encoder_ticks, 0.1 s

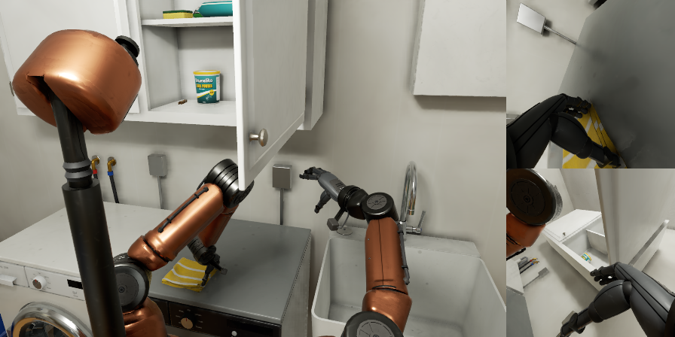R joints 16 81 94 69 -26 49 -61, 518 158 1247, -7 81 -58, -6 58 81, 81, tips 13 -11 103, 18 89 104, 3 89 106, -11 90 102. L joints -13 55 -65 133 -9 -31 29, 324 461 863, -17 20 -97, -72 -69 -2, 81, tips 13 9 103, 18 -88 104, 3 -85 105, -11 -86 102. Torso joints 135. Camera -19 -559 1629, 43 84 -33, 89 -46 -2
2234,2975,3122,2834,1754,2603,1352,81,13,-11,103,18,89,104,3,89,106,-11,90,102,1901,2679,1311,3556,1942,1691,2383,81,13,9,103,18,-88,104,3,-85,105,-11,-86,102,135

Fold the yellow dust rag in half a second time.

2235,2975,3123,2834,1754,2603,1352,81,13,-10,104,18,89,104,3,89,106,-11,90,102,1894,2668,1304,3561,1936,1697,2379,81,14,9,102,18,-86,105,3,-87,105,-11,-86,102,135
